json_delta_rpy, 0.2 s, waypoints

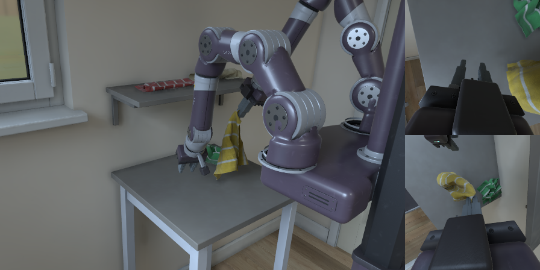R 437 -65 1065, 47 11 -88, 88 -15 45, 3. L 516 109 871, 54 -22 -81, -38 -93 0, 31. Base. Camera -332 803 1407, 70 -63 -35, -66 -75 5

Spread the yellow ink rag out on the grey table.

{"right": {"position": {"x": 1.0, "y": 2.0, "z": 16.1}, "rotation": {"roll": 0.9, "pitch": 0.1, "yaw": -2.0}, "grip": 0.00}, "left": {"position": {"x": 0.1, "y": -0.1, "z": -0.1}}, "base": {"forward": 0.1, "left": 0.0, "turn_left": 0.0}}
